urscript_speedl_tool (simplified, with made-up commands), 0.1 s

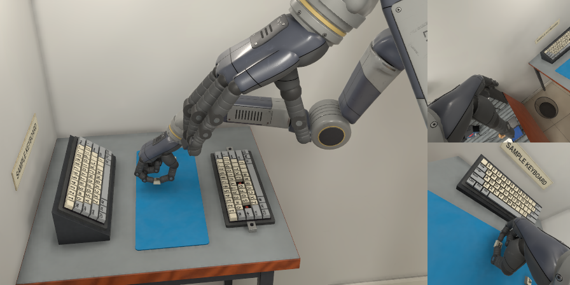R -142 727 1001, 0 100 1, -100 0 -1, 4, tips 18 32 106, 19 59 108, 6 44 68, -10 40 60, -21 40 54. L 39 275 469, 0 100 0, 100 0 1, 96, tips 15 12 123, 21 -106 124, 4 -106 125, -12 -107 122, -28 -104 102. Base. Camera 750, 0 52 85, 100 0 0

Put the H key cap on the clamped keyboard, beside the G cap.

right: speedl(in_tool([0.016, -0.092, -0.032, 0.00, -0.03, -1.42]), a=5)
right: rq_move(255)
right: set_thumb([0.000, 0.000, 0.000])
right: set_index([0.000, 0.000, 0.000])
right: set_middle([0.000, 0.000, -0.010])
right: set_ring([0.000, 0.000, 0.000])
right: set_little([0.001, -0.002, -0.011])
left: speedl(in_tool([0.000, 0.000, 0.000, 0.00, 0.00, 0.00]), a=5)
left: rq_move(0)
left: set_thumb([0.000, 0.000, 0.000])
left: set_index([0.000, 0.000, 0.000])
left: set_middle([0.000, 0.000, 0.000])
left: set_ring([0.000, 0.000, 0.000])
left: set_little([0.000, 0.000, 0.000])
set_base([0.000, 0.000, 0.00])
